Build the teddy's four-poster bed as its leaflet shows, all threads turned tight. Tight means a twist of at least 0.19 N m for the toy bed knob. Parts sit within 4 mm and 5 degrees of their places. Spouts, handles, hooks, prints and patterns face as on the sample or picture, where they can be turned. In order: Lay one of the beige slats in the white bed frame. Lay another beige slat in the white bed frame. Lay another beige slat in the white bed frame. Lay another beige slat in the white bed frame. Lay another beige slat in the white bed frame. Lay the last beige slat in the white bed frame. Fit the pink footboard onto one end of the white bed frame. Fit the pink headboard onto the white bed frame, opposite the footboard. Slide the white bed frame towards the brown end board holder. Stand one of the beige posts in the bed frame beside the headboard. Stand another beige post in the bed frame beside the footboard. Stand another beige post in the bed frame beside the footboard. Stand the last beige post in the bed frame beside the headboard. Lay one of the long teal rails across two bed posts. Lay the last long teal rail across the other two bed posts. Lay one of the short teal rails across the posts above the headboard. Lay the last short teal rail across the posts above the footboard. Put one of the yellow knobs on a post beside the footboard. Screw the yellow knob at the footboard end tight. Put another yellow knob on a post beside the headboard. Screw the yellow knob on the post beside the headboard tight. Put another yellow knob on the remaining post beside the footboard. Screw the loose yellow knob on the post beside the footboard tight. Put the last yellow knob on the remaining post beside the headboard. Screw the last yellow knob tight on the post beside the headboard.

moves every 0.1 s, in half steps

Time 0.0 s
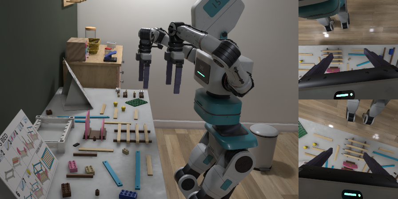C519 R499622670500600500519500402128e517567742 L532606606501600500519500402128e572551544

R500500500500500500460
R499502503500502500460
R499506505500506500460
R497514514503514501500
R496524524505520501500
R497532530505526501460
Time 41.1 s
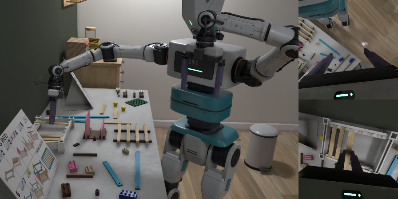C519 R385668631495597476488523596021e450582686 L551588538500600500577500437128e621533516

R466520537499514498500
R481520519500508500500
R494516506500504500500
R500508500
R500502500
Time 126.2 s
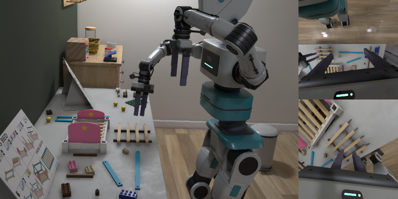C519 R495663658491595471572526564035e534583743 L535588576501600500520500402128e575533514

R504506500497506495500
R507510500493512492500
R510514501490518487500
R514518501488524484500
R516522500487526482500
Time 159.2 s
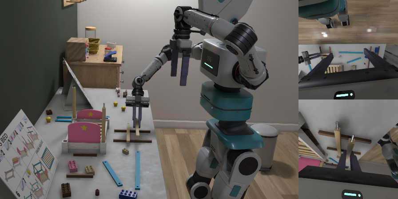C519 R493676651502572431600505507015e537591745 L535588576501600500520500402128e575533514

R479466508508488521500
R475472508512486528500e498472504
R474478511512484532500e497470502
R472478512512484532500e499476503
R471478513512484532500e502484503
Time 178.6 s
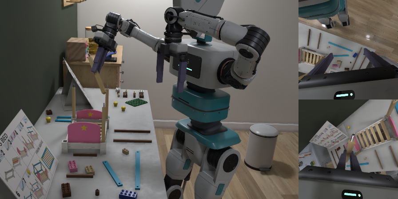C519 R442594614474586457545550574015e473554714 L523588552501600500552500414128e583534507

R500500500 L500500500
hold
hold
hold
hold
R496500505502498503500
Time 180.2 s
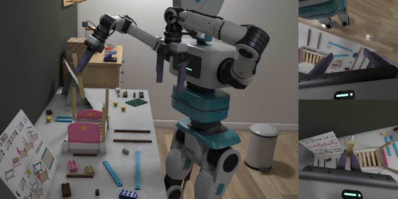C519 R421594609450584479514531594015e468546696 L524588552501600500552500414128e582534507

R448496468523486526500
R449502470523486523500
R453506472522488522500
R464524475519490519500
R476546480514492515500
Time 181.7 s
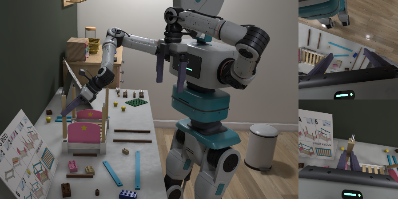C519 R409641596429570495494501600015e460561667 L524588552501600500552500414128e582534507

R500510500
hold
hold
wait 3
R500500500502498499500
R501504502
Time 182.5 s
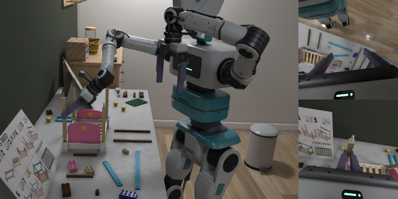C519 R409642596429570495493500600015e459562667 L524588552501600500552500414128e582534507

R499506503
R501508502
R500510500
R500512500
R500514500
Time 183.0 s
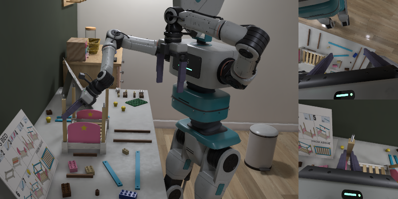C519 R409644596429571495493500600015e459563667 L524588552501600500552500414128e582534507

R500516500
R500520500
R500524500
hold
R499518503
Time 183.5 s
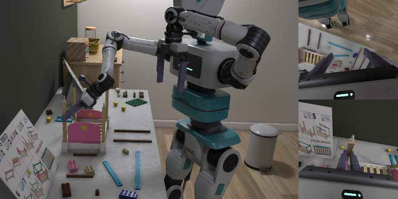C519 R409646596429570495493500600015e459565666 L524588552500600500552500414128e582534507

hold
hold
R499536503
R497554502
R495562503
R492558502
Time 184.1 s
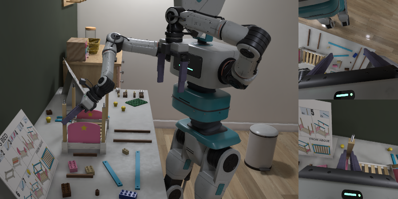C519 R409650596428570495493500600015e459568665 L524588552500600500552500414128e582534507

R492544502
hold
R498518504
R499510503
R501508502
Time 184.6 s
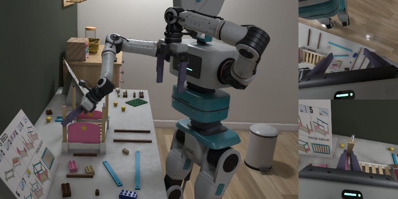C519 R409652596429570495493500600015e459568665 L524588552501600500552500414128e582534507

hold
hold
R497520502
R492530502e500510496
R492534502e500512488
hold
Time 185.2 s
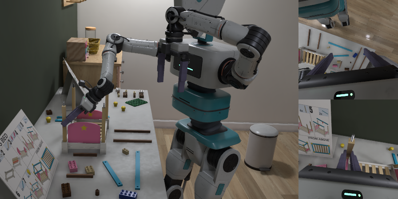C519 R409652596429570495493500600015e459568664 L524588552500600500552500414128e582534507

R497520502
R500508504
R502504503
hold
hold
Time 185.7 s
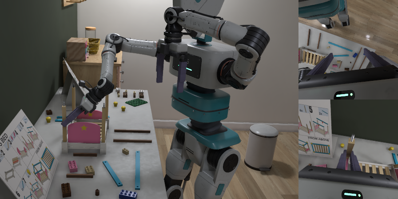C519 R409653596429570495493500600015e459568665 L524588552501600500552500414128e582534507

R501504502500500500523
hold
hold
hold
hold
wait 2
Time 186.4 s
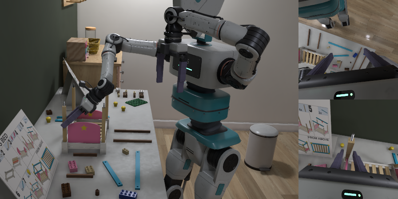C519 R409653596429570495493500600038e459568665 L524588552501600500552500414128e582534507

hold
R504496500
R510490501
R520480502
R529470501
R533466501
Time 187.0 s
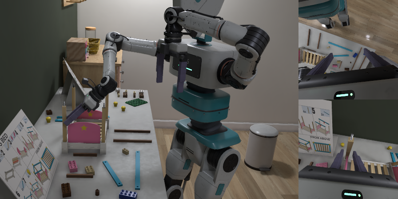C519 R413649596429570495493500600038e459566666 L524588552501600500552500414128e582534507

R532470502
R523478503
R515486502
hold
R502498499
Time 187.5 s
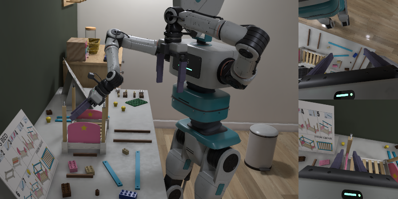C519 R419644597429570495493500600038e459563667 L524588552501600500552500414128e582534507

hold
hold
hold
Re496518509
Re492542521
Re492556521
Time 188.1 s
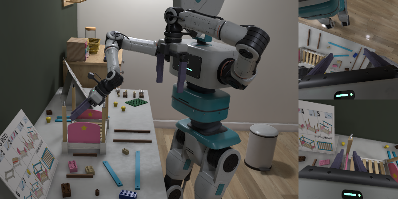C519 R419643597429570495493500600038e458567669 L524588552501600500552500414128e582534507

Re495556522
Re495556519
R502500499500498500500e499558517 Le497496499
Re502558515
hold
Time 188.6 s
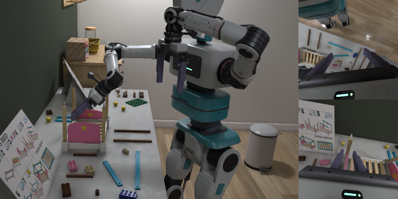C519 R419643597429571495492500600038e458582674 L524588552501600500552500414128e582534507

hold
hold
hold
R502498511500500500503
R506494525501500497500
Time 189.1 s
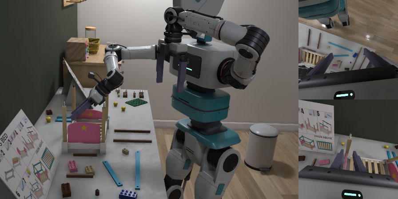C519 R419643597429570494492500600038e458583675 L524588552501600500552500414128e582534507

R512486547501500495500
R519480566500500493500
R524476582500498493500
R525472592502498492500
R524472598503500489500
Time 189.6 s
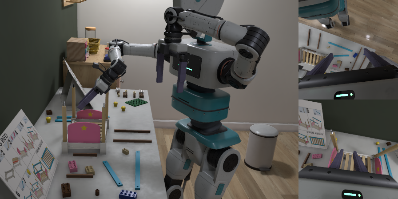C519 R424638616434574494491500600041e461580694 L524588552501600500552500414128e582534507

R522476599503500489500
R513482599503498489500
R502488599503498489500
R489494602501500490500
R481500603501500490500
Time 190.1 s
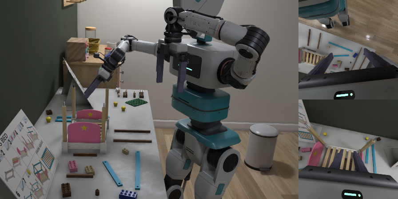C519 R426633646442581494490500599041e475577722 L524588552501600500552500414128e582534507

R478502602501500490500
R477502601501500490500
R475508597501498490500
R472518592501498490500
R468536582504498491500
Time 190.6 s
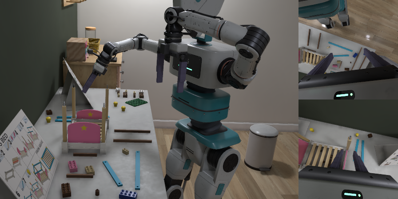C519 R419635670449586494488500599041e493577738 L524588552501600500552500414128e582534507

R465554570504498491500
R461568559501500490500
R457576552501500490500
R456582550502498492500
R456582550502498492500
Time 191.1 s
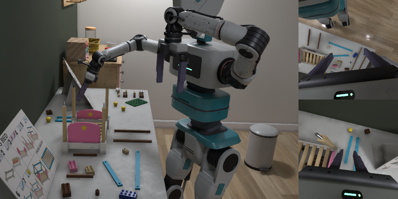C519 R408654687457590495487499599041e493578738 L524588552501600500552500414128e582534507

R458580551500498493500
R459578548500498493500
R461572544502500492500
R467562539500500493500
R477544528e474506481
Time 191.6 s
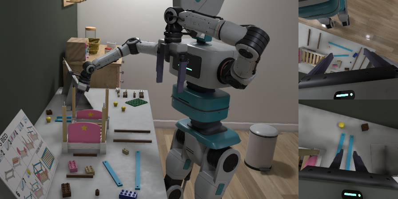C519 R398674699465594495485500599041e484582732 L523588552501600500552500414128e582534507

R485526518502500499500
hold
hold
R500500500
hold
hold
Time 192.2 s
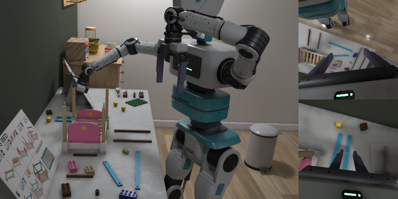C519 R396677701466594495485500599041e482582730 L524588552501600500552500414128e582534507

hold
R499506498
R496512498
R493520500499500498500
R490528499
R489530497500498500500
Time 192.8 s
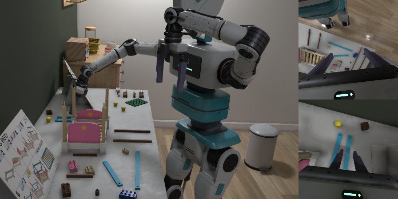C519 R394681701466594495485500599041e480583727 L524588552501600500552500414128e582534507

R489528497
R492524498
R493520500
R495514499
R495508499
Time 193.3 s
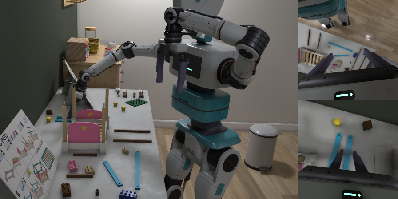C519 R392688701466594495485500599041e477586723 L524588552501600500552500414128e582534507

hold
hold
R501500502500500500460
hold
hold
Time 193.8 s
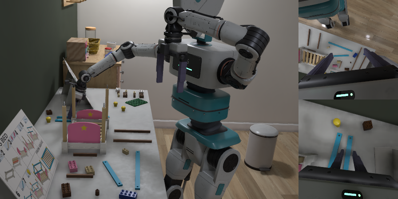C519 R392688701466594495485500599026e476586723 L524588552501600500552500414128e582534507

hold
hold
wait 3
R500494500
R500484500
R501468497
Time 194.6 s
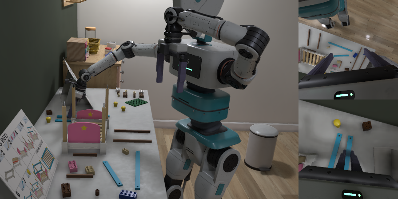C519 R392686701466594495485500599018e477586724 L524588552501600500552500414128e582534507

R501454495500498500500
R503438489501490497500
R505422481501482497500
R507410470502476496500
R510404463502470496500
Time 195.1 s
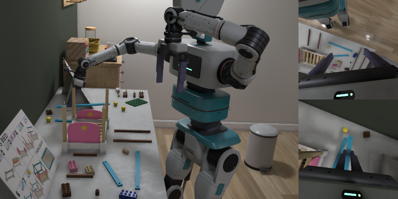C519 R393666695469595491470499595018e481581728 L524588552501600500552500414128e582534507

R512400458503464493500
R514400457503464493500
R512400458502464496500
R512400458502464496500
R512400458501464495500
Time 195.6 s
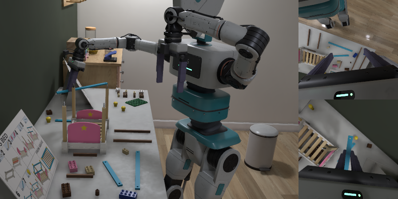C519 R396638684477596484440498580018e480577728 L524588552501600500552500414128e582534507

R512400458503464493500e478474476 Le498500501
R514406454502464496500
R516414448502464496500
R517434436501464497500
R520454420499464498500
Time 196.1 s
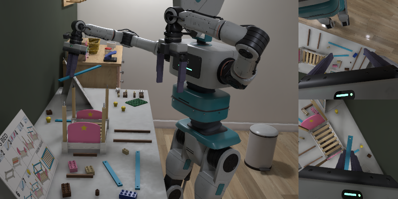C519 R401616669486597479416499555018e474570720 L524588552501600500552500414128e582534507

R525476406497464499500
R527492397496464500500
R528500392496464500500
R528500392496464500500e474488453
R530500391496464500500
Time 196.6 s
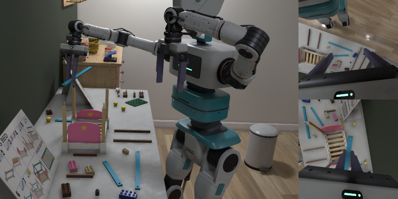C519 R408614641494596473403500523018e467568709 L524588552501600500552500414128e582534507

R529500394496464500500
R528504399496466500500
R525506406496470500500
R521514427496476500500
R514520450497484499500
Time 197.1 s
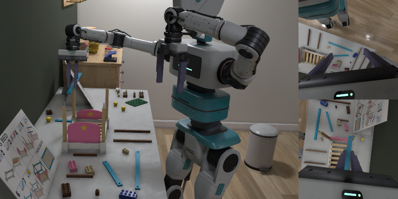C519 R415616617502595469400501496018e461568695 L524588552501600500552500414128e582534507

R507518473498492501500
R501516490498496501500
hold
hold
hold
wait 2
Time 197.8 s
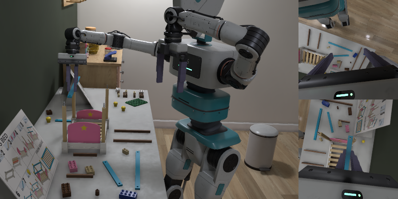C519 R415619614503595468400500493018e460569693 L524588552501600500552500414128e582534507

R493504497
R486506492
R476512487501502502500
R472514484
R479514489
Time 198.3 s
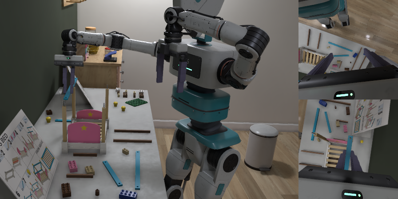C519 R411621612502595469400500494018e459570688 L524588552501600500552500414128e582534507

R488510496501500502500
R495510499
R500510500
R500508500
R500508500
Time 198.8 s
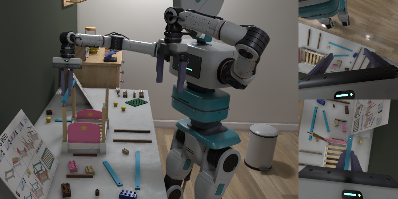C519 R409624611501595469400499494018e459571687 L524588552501600500552500414128e582534507

R500508500
R500506500
R501506502
R501508502
R500512500497500499500
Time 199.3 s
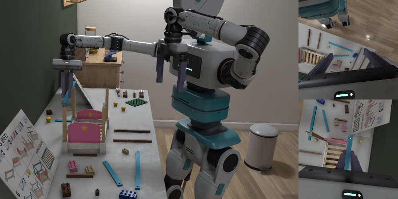C519 R410625611501595469400499494018e459572687 L524588552501600500552500414128e582534507

R500514500
R500514500497500499500
R499514498496500500500
hold
R498504501
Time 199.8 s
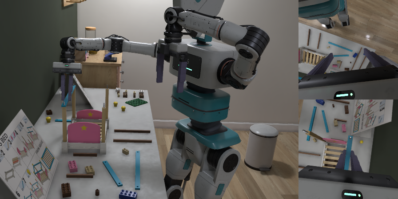C519 R409629611502594466400499494018e459574689 L524588552501600500552500414128e582534507

hold
hold
R500502500502500499517
hold
hold
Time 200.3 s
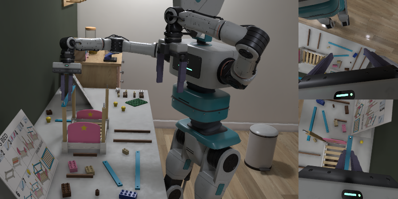C519 R409629611502594466400500494018e459574688 L524588552501600500552500414128e582534507

hold
hold
hold
hold
hold
R499492503
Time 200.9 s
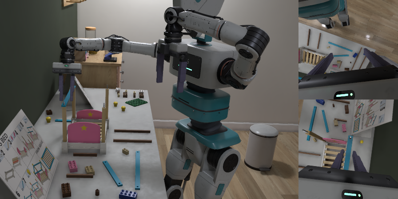C519 R409630611502594466400500494035e459574688 L524588552501600500552500414128e582534507

R499484505
R502472508
R510464505500500500504
R525464494
R541472480
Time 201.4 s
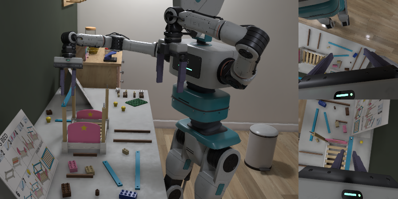C519 R412622612502594466400500494035e460571690 L524588552501600500552500414128e582534507

R562484460500500500500e502484503
R575494445
R580498440
R584500438
R582504439500502500500
